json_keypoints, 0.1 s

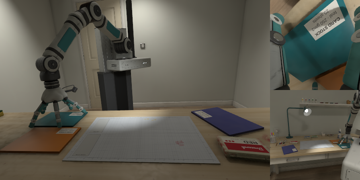R 294 -570 15, 0 0 -100, 70 -72 0, 158, tips 0 -106 137, 112 -37 129, 63 87 137, -63 87 137, -112 -37 129. Camera 1007 -665 285, -75 61 -25, 64 77 -6
{"arm": {"points": [293.7, -569.6, 134.8, 232.0, -505.9, 14.5, 356.3, -633.5, 15.1], "thumb": [0.0, -105.6, 137.3], "index": [111.8, -36.5, 129.1], "middle": [63.3, 87.0, 137.1], "ring": [-63.3, 87.0, 137.1], "little": [-111.8, -36.5, 129.1]}}

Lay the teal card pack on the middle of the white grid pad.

{"arm": {"thumb": [0.0, -89.6, 146.2], "index": [111.8, -36.5, 130.1], "middle": [53.2, 72.7, 145.9], "ring": [-53.2, 72.7, 145.9], "little": [-111.8, -36.5, 130.1]}}
